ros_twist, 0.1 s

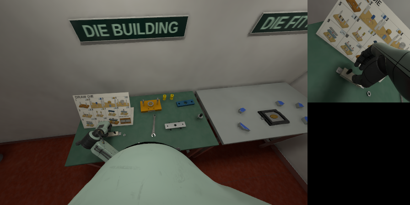R 446 322 85, 6 -1 -100, 100 4 6, 27, tips 20 33 149, 31 79 150, 8 79 150, -14 48 80. Base. Head -6 52. Camera 105 -7 846, 61 -6 -79, -10 -99 0

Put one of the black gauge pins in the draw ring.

twist: {linear: {x: 0.007, y: 0.023, z: -0.016}, angular: {x: 0.00, y: 0.00, z: 0.00}}
gripper: {position: 0.027}
thumb: {thumb_x: 0.000, thumb_y: 0.000, thumb_z: 0.000}
index: {index_x: 0.000, index_y: 0.000, index_z: 0.000}
middle: {middle_x: 0.000, middle_y: 0.000, middle_z: 0.000}
ring: {ring_x: 0.000, ring_y: 0.000, ring_z: 0.000}
cmd_vel: {linear: {x: 0.000, y: 0.000}, angular: {z: 0.00}}
head: {pan: 0.00, tilt: 0.00}
